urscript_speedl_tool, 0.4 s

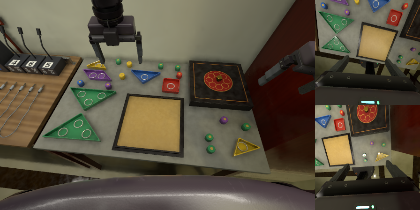R 349 302 263, -12 98 17, 98 14 -14, 110. L -116 304 373, 0 100 0, 100 0 3, 110. Base. Camera 1499, 0 84 55, 100 0 0

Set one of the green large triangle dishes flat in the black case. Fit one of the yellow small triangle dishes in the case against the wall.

speedl(in_tool([-0.024, 0.061, 0.057, 0.29, 0.05, -0.04]), a=5) # right
rq_move(0) # right
speedl(in_tool([0.000, 0.000, 0.000, 0.00, 0.00, 0.00]), a=5) # left
rq_move(0) # left
set_base([0.000, 0.000, 0.000])
